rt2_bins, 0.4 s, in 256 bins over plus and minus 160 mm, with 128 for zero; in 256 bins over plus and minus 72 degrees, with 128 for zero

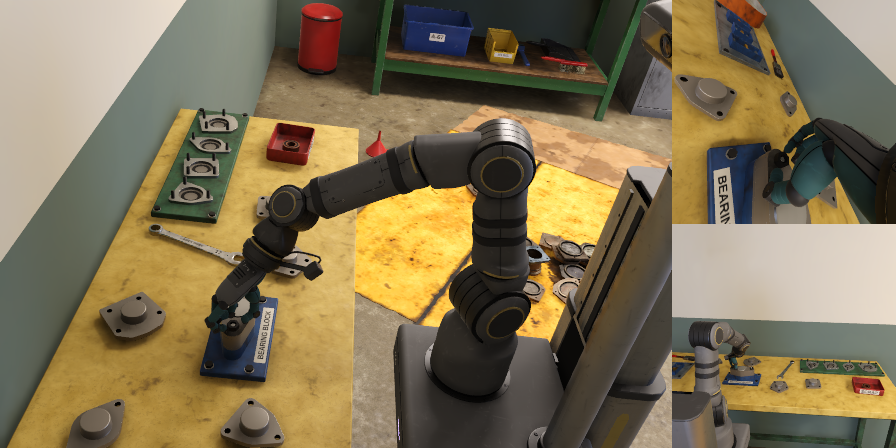R 460 48 69, 1 1 -100, 78 62 2, 15, tips 14 20 90, 14 59 91, 5 36 62. Base. Camera 350 812 836, -3 -81 -58, -99 -4 11

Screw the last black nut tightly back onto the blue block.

0 129 130 127 128 128 211 206 128 128 128 128 128 128 128 128 128 128 128 128
